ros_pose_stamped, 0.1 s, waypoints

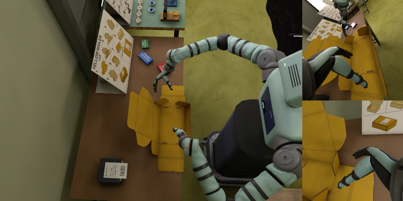R 567 -220 893, -19 79 -58, 92 -6 -39, 81, tips 13 -11 103, 18 89 104, 4 90 105. L 472 80 934, 0 0 -100, -47 88 0, 81, tips 13 11 103, 18 -89 104, 4 -89 105. Base. Camera 556 455 2183, 5 -42 -90, -100 -4 -4
right_pose: {position: {x: 0.5671, y: -0.2200, z: 0.8930}, orientation: {x: -0.704, y: -0.541, z: -0.188, w: 0.420}}
right_gripper: {position: 0.0806}
right_thumb: {thumb_x: 0.0127, thumb_y: -0.0107, thumb_z: 0.1032}
right_index: {index_x: 0.0178, index_y: 0.0891, index_z: 0.1041}
right_middle: {middle_x: 0.0036, middle_y: 0.0896, middle_z: 0.1052}
left_pose: {position: {x: 0.4724, y: 0.0803, z: 0.9344}, orientation: {x: -0.244, y: 0.970, z: -0.001, w: 0.001}}
left_gripper: {position: 0.0806}
left_thumb: {thumb_x: 0.0130, thumb_y: 0.0107, thumb_z: 0.1032}
left_index: {index_x: 0.0178, index_y: -0.0887, index_z: 0.1044}
left_middle: {middle_x: 0.0037, middle_y: -0.0892, middle_z: 0.1054}
base: {forward: 0.0000, left: 0.0000, turn_left: 0.000}

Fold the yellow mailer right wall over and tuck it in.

right_pose: {position: {x: 0.5644, y: -0.2233, z: 0.8931}, orientation: {x: -0.705, y: -0.566, z: -0.170, w: 0.392}}
right_gripper: {position: 0.0799}
right_thumb: {thumb_x: 0.0129, thumb_y: -0.0118, thumb_z: 0.1026}
right_index: {index_x: 0.0178, index_y: 0.0885, index_z: 0.1044}
right_middle: {middle_x: 0.0037, middle_y: 0.0893, middle_z: 0.1054}
left_pose: {position: {x: 0.4716, y: 0.0972, z: 0.9349}, orientation: {x: -0.284, y: 0.959, z: 0.008, w: -0.001}}
left_thumb: {thumb_x: 0.0130, thumb_y: 0.0102, thumb_z: 0.1036}
left_index: {index_x: 0.0178, index_y: -0.0889, index_z: 0.1044}
left_middle: {middle_x: 0.0037, middle_y: -0.0888, middle_z: 0.1052}
base: {forward: 0.0000, left: -0.0001, turn_left: 0.000}
